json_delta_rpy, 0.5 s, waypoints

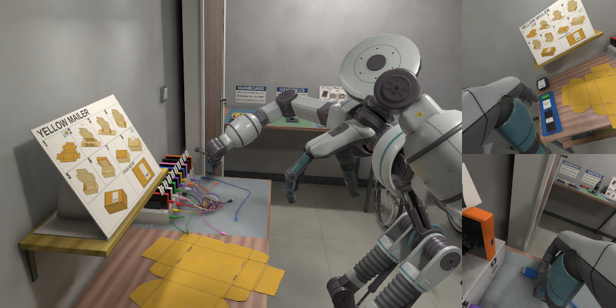R 669 -691 0, 22 1 -97, -29 -95 -8, 0, tips 24 50 134, 28 64 136, 9 56 78. L 458 449 479, 0 0 -100, -100 0 0, 119, tips 21 14 152, 30 -130 154, 6 -130 154. Base. Camera 730 1137 825, -9 -93 -35, -100 9 2

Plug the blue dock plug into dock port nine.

{"right": {"position": {"x": 3.4, "y": 4.4, "z": 7.5}, "rotation": {"roll": -0.3, "pitch": 0.4, "yaw": -2.0}, "thumb": {"thumb_x": 2.0, "thumb_y": 13.0, "thumb_z": -7.0}, "index": {"index_x": 3.0, "index_y": -13.0, "index_z": -8.0}, "middle": {"middle_x": 0.0, "middle_y": 0.6, "middle_z": 0.0}}, "left": {"position": {"x": 0.2, "y": 0.0, "z": -0.2}}, "base": {"forward": 0.1, "left": -0.1, "turn_left": 0.0}}
